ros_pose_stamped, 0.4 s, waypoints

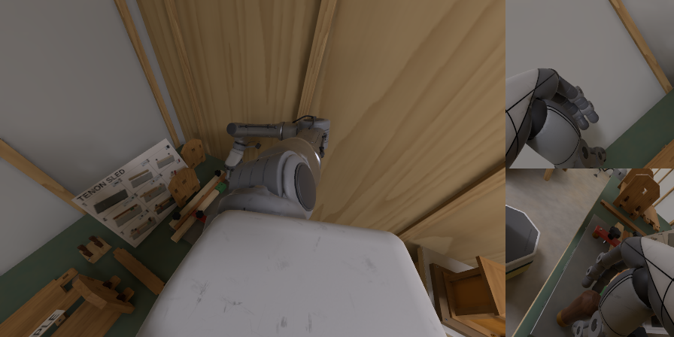R 241 -645 930, 1 -1 -100, 39 92 0, 44, tips 14 21 134, 26 81 135, 7 81 136, -10 43 71. L 692 117 1203, 33 -23 -91, -75 52 -41, 32, tips 15 -27 134, 25 -75 135, 7 -74 135, -11 -75 131. Base. Head -81 46. Camera 66 -82 1591, 11 -69 -72, -99 -16 0
right_pose: {position: {x: 0.2414, y: -0.6451, z: 0.9295}, orientation: {x: 0.199, y: 0.980, z: -0.003, w: 0.005}}
right_gripper: {position: 0.0442}
right_thumb: {thumb_x: 0.0136, thumb_y: 0.0205, thumb_z: 0.1339}
right_index: {index_x: 0.0256, index_y: 0.0806, index_z: 0.1354}
right_middle: {middle_x: 0.0066, middle_y: 0.0812, middle_z: 0.1356}
right_ring: {ring_x: -0.0103, ring_y: 0.0431, ring_z: 0.0708}
left_pose: {position: {x: 0.6920, y: 0.1171, z: 1.2026}, orientation: {x: -0.453, y: 0.867, z: -0.183, w: 0.098}}
left_gripper: {position: 0.0317}
left_thumb: {thumb_x: 0.0146, thumb_y: -0.0267, thumb_z: 0.1343}
left_index: {index_x: 0.0246, index_y: -0.0748, index_z: 0.1351}
left_middle: {middle_x: 0.0068, middle_y: -0.0743, middle_z: 0.1350}
left_ring: {ring_x: -0.0114, ring_y: -0.0752, ring_z: 0.1311}
base: {forward: 0.0000, left: 0.0000, turn_left: 0.000}
head: {pan: -1.415, tilt: 0.800}

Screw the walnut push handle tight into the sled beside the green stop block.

right_pose: {position: {x: 0.2421, y: -0.6451, z: 0.9311}, orientation: {x: -0.097, y: 0.995, z: -0.001, w: 0.000}}
right_thumb: {thumb_x: 0.0137, thumb_y: 0.0197, thumb_z: 0.1337}
right_index: {index_x: 0.0259, index_y: 0.0808, index_z: 0.1350}
right_middle: {middle_x: 0.0066, middle_y: 0.0808, middle_z: 0.1348}
left_pose: {position: {x: 0.6925, y: 0.1171, z: 1.2023}, orientation: {x: -0.453, y: 0.867, z: -0.183, w: 0.097}}
left_thumb: {thumb_x: 0.0149, thumb_y: -0.0272, thumb_z: 0.1343}
base: {forward: 0.0000, left: -0.0001, turn_left: -0.001}
head: {pan: -1.413, tilt: 0.800}
